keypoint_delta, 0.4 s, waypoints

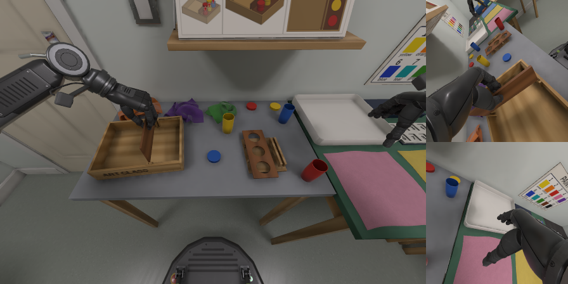R 468 298 286, 0 100 0, 34 0 94, 96, tips 15 -12 123, 21 106 124, 4 106 125, -13 107 122, -28 104 102. L -215 347 342, 2 100 1, -100 2 -6, 0, tips 15 -37 124, 23 -53 125, 6 -51 125, -10 -43 56, -22 -42 51. Base. Head 0 42. Camera 471, 0 79 62, 100 0 0

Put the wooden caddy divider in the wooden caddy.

R500500500 L498504501507500498498500497t500474488i498510495m498517489r500500500l500500500 B500500500
